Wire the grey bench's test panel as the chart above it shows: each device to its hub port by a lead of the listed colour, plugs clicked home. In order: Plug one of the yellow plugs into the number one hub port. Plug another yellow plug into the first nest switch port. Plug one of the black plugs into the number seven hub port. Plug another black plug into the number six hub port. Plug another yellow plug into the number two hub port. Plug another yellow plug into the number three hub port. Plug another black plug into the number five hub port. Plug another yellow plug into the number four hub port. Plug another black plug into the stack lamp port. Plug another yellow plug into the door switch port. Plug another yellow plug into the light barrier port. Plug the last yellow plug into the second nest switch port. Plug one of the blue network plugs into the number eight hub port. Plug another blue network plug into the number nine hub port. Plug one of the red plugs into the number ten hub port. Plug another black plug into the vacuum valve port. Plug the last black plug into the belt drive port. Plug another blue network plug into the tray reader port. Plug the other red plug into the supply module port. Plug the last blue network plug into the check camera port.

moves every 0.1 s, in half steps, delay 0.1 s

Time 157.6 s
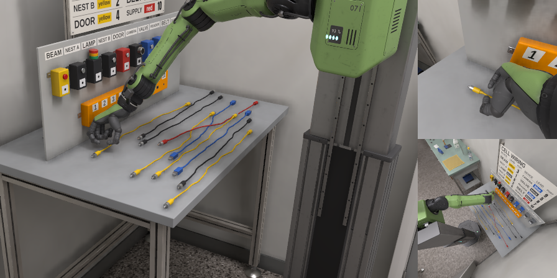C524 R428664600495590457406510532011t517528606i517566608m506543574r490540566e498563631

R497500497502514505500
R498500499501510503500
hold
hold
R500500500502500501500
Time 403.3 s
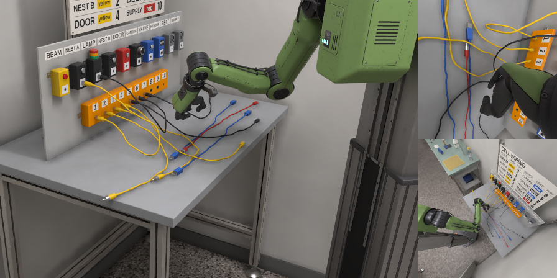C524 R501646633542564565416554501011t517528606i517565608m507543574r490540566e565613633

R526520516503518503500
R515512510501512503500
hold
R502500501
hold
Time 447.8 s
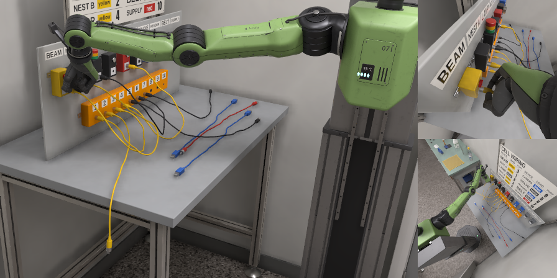C524 R409618587453588495548530583000t515538605i518561607m507545563r490543555e492576578

hold
hold
hold
hold
hold
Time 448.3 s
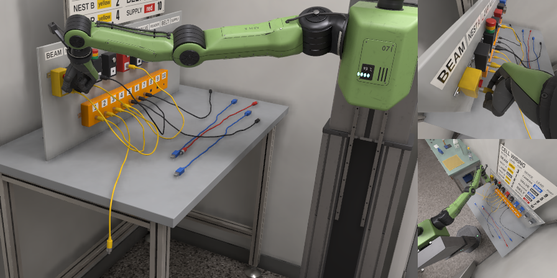C524 R409618587453588495547530583000t516538605i518561607m507545563r490543555e492576578

hold
hold
hold
Rt503512493i502488493
Rt501504498i501496498
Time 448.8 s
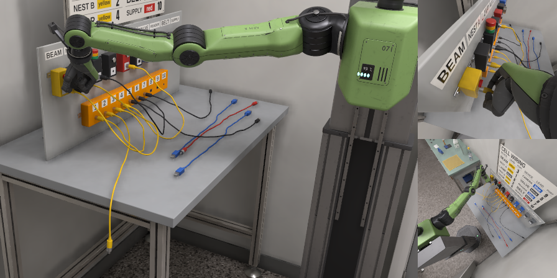C524 R409618587453588495547530583000t516538605i518561607m507545563r490543555e492576578

Rt500499500i500501500
Rt500498501i500502500
hold
hold
hold
R507492498503500499500
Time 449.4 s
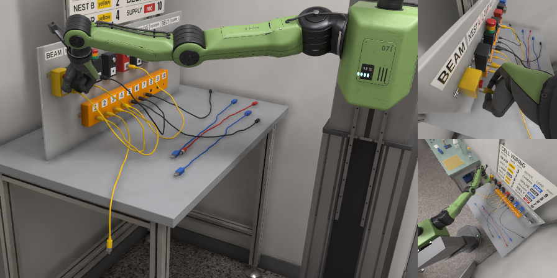C524 R409618587453588495548530583003t515536606i518563607m507545563r490543555e492576578

R513484499506500496500t501499500
R524474498509500493500t501500499
R526466493510498495500t501498499i500499500m500499504r500499503
R517454466510486502500t501497500m500499506r500499505
R506450438509472510500t501493502i500503500m500500506r500499506
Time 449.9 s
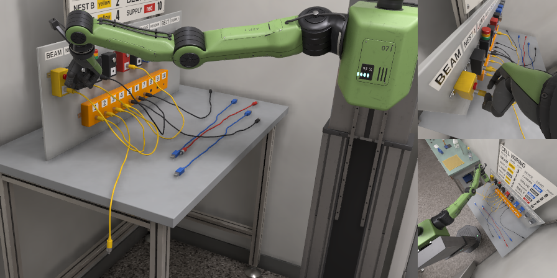C524 R413612586456590500548523585004t516535605i518563607m507545565r490543557e492579580

R500460415510458512500m500500506r500499505
R501476404512450513500t500496500i499503500m500499505r500499505
R508492405514446509500t500498500m500499504r500498504
R517506408517446506500r500499503
R527514414518446502500
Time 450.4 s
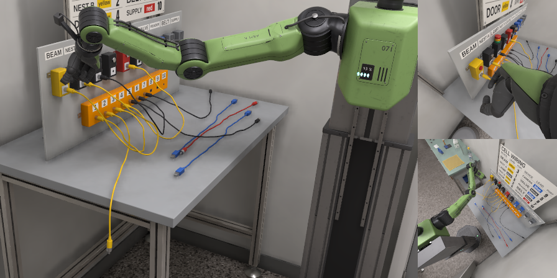C524 R414605563450586491508515599011t517528606i517566607m507543573r490540565e495589578

R538520416519446501500
R548522417520446499500
R556526418520446497500m500500501
R564526419518446496500
R571526422518446496500
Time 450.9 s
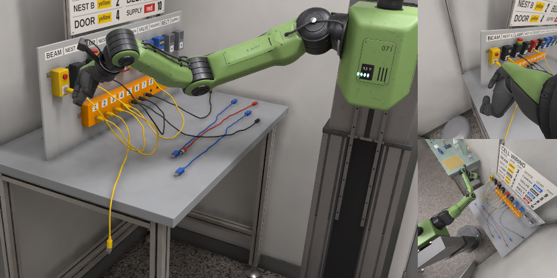C524 R427611540458589483456497590012t517528607i517566607m507543574r490540566e499600579

R580526421516444497500
R589526422514444497500
R595528422512446496500
R601526424510446495500
R598524430506448496500
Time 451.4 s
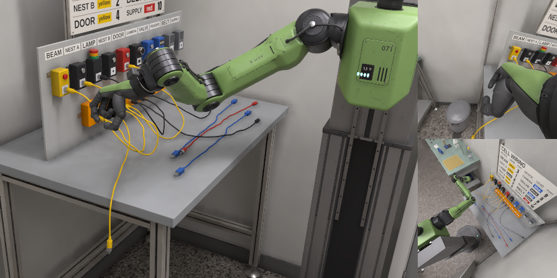C524 R448618522469592477422489561012t517528607i517566607m507543574r490540566e507612579

R591522438503454497500
R576518449501462498500
R562514459501470498500
R545510470499478497500
R532508478499486497500
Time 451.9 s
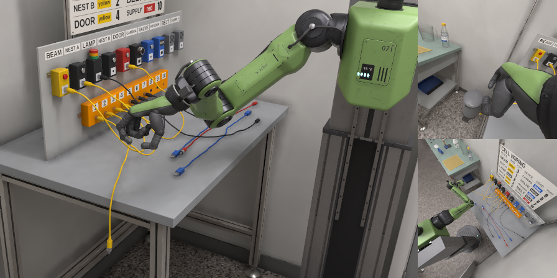C524 R469622508480593470405489529012t517528607i517566607m507543574r490540566e514621577

R517504489
R506500496500498500500
hold
hold
R501500498500500500500
B500500493
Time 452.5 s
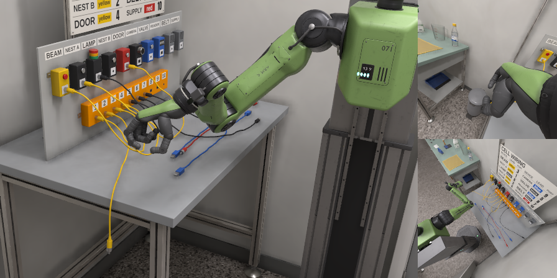C524 R471623507482593469404490526012t517528607i517566607m507543574r490540566e515622576

B500500482
R499500502 B500500467
R499500504 B500500455
B500500444
R501500503 B500500436
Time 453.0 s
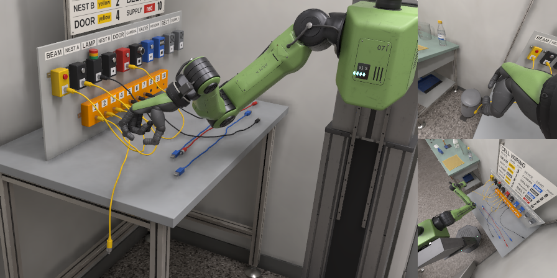C524 R462623529477593472409489539012t517528607i517566607m507543574r490540566e515622589

B500500429
B500500423
B500500419
B500500418
B500500419
